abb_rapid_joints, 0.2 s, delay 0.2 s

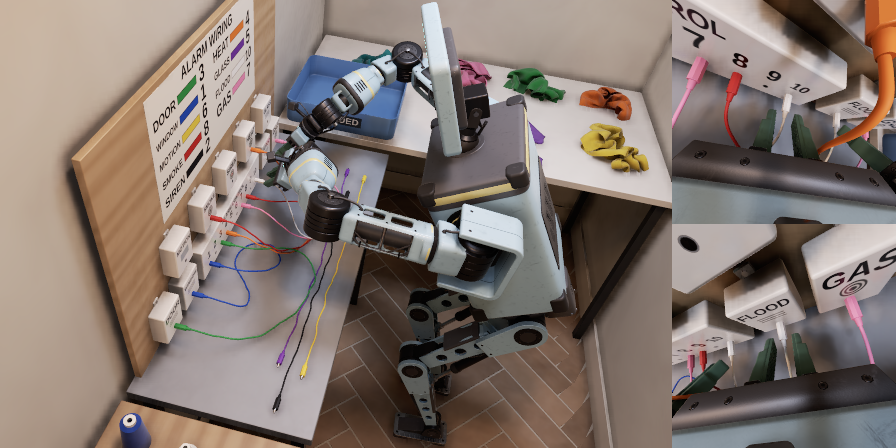R joints 139 43 -120 102 -119 42 -97, 656 -207 895, 64 17 -75, -3 -97 -24, 23. L joints 126 6 -104 82 54 -56 102, 648 -78 892, 65 -25 -71, 1 -94 34, 23. Torso joints 354. Base. Camera 248 1186 1975, 11 -72 -69, -97 -22 9
T_ROB_R: MoveAbsJ [138.6,43.0,-120.2,102.0,-119.0,42.4,-96.9], vmax, fine, tool0;
T_ROB_R: g_MoveTo 23.0;
T_ROB_L: MoveAbsJ [125.9,5.6,-104.5,82.4,53.6,-56.2,101.8], vmax, fine, tool0;
T_ROB_L: g_MoveTo 23.0;
Set_torso [353.8];
Set_base [0.0,0.0,0.0];

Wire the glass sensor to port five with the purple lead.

T_ROB_R: MoveAbsJ [141.1,43.8,-119.6,112.0,-125.6,57.7,-79.1], vmax, fine, tool0;
T_ROB_L: MoveAbsJ [131.0,6.6,-104.1,101.3,53.3,-77.6,123.1], vmax, fine, tool0;
Set_base [-0.1,0.0,0.0];
